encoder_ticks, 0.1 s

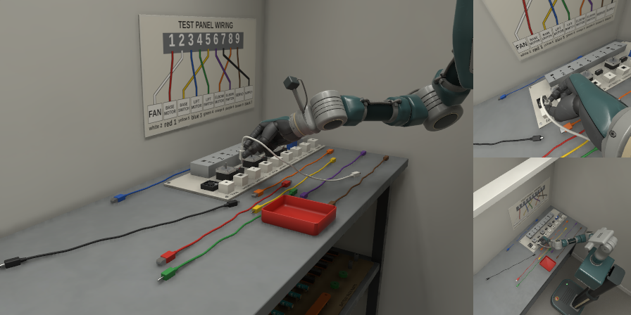R joints 24 38 -55 113 -10 -61 129, 554 -49 108, 51 59 -63, 75 -66 -1, 1, tips 15 35 124, 16 57 125, 6 45 63, -10 42 56, -22 42 51. Torso joints 780. Base. Camera 13 854 399, 51 -81 -28, -85 -53 1
2326,2480,1418,3339,1935,1350,3511,1,15,35,124,16,57,125,6,45,63,-10,42,56,-22,42,51,780,0,0,2048

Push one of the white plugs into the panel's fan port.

2326,2404,1411,3248,1871,1359,3543,0,16,48,120,18,45,121,6,45,63,-11,43,56,-21,41,51,781,0,0,2048
